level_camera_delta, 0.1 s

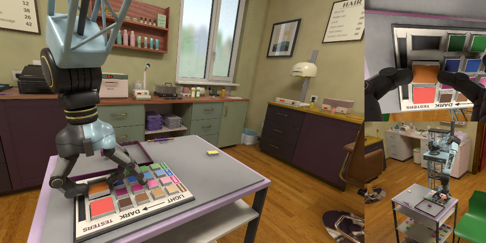R -185 293 362, 10 99 5, 86 -11 50, 38, tips 0 -31 158, 30 104 172, 0 30 160, -30 104 172. Base. Camera 329, 2 28 96, 100 -8 0

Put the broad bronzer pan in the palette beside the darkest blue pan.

R500506500500500500485t500502499i500507496m500496499r500507496 B500500500
